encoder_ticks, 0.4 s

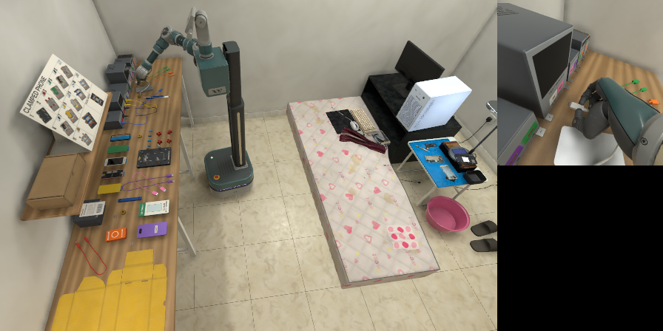R joints 89 63 -126 84 -139 66 -27, 556 -522 28, 40 -11 -91, -13 -99 7, 2, tips 19 34 106, 18 58 109, 6 45 62, -10 43 55, -23 43 50. Torso joints 700. Base. Camera 194 1417 1305, -15 -58 -80, -96 27 -1
3064,2765,611,3007,470,2803,1741,2,19,34,106,18,58,109,6,45,62,-10,43,55,-23,43,50,700,0,0,2048

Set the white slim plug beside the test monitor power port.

3063,2760,612,2997,474,2799,1739,0,19,43,101,20,48,103,6,45,63,-10,43,55,-22,43,50,700,0,0,2048
